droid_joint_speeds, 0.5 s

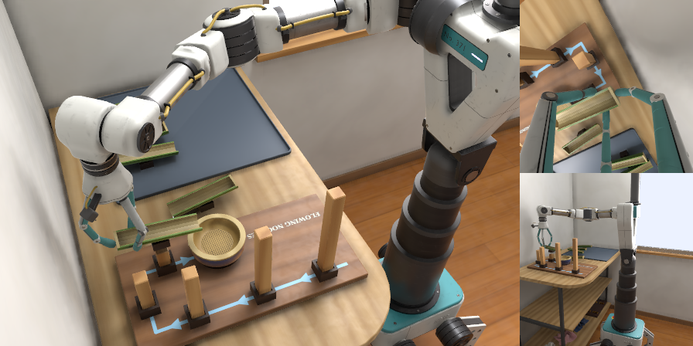R joints 85 14 -77 63 79 -97 109, 725 -72 923, -1 0 -100, 48 -88 -1, 44, tips 0 -29 199, 22 13 199, -27 15 199. Torso joints 339. Base. Camera 730 590 1726, -28 -64 -71, -92 40 0

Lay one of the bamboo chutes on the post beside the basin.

[0.00, 0.00, 0.00, 0.00, 0.00, 0.00, 0.00, 0.84, 0.000, 0.000, 0.000, 0.000, -0.003, 0.001, 0.000, 0.000, 0.000, 0.000, 0.000, 0.000, 0.000]
